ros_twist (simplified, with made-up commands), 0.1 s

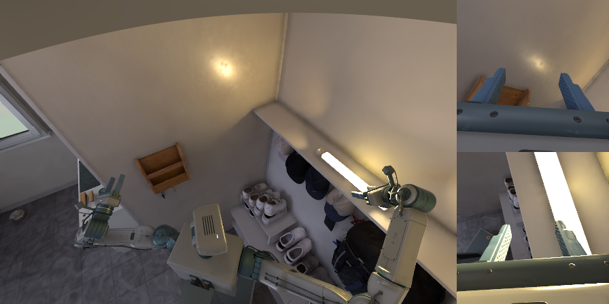R 376 -568 1708, 54 32 -78, 56 -83 5, 62. L 161 433 1736, 97 16 21, 3 -86 51, 75. Camera -187 -228 2445, 64 24 -73, 29 -96 -6

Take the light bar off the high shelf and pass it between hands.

right_twist: {linear: {x: -0.044, y: -0.172, z: -0.029}, angular: {x: 0.08, y: -0.08, z: 0.40}}
right_gripper: {position: 0.062}
left_twist: {linear: {x: -0.004, y: -0.006, z: 0.002}, angular: {x: 0.00, y: 0.00, z: 0.00}}
left_gripper: {position: 0.075}
